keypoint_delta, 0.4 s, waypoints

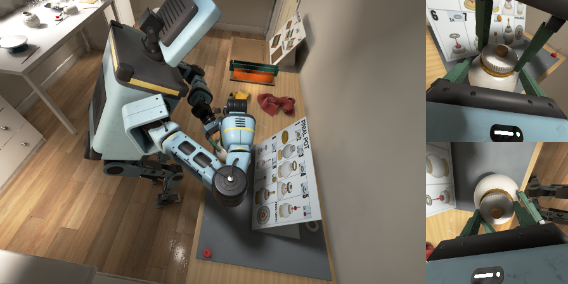R 113 724 533, 0 100 0, -96 0 -28, 68. L 102 752 545, 62 31 -72, -76 0 -65, 102. Base. Camera 853, 4 81 59, 100 -5 0

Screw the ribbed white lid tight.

R501501500484500438514500559 L501507500503507505495508500 B500500500
